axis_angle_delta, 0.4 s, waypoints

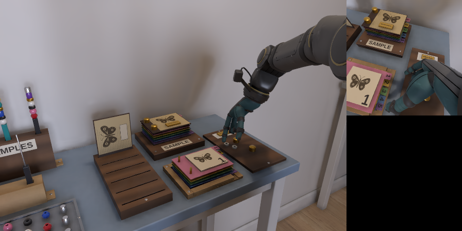R 479 -191 64, -32 57 -76, 81 -25 -52, 50, tips 13 -3 104, 13 83 105, 5 37 63. Base. Camera 48 268 399, 77 -50 -40, -55 -84 -2

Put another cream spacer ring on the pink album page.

position: 0.4 -0.7 -0.5; rotation: -0.12 -0.44 0.89 22.6; gripper: 2.3; thumb: 0.1 2.0 -1.3; index: 0.1 -1.9 -1.4; middle: 0.0 0.0 0.0
